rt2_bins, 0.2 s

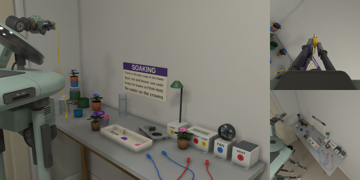R 601 249 636, 100 -1 0, -1 -56 83, 13. Base. Camera -543 -851 603, 88 43 -23, 44 -90 0

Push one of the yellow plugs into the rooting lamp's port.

0 128 128 128 128 128 128 254 128 128 128
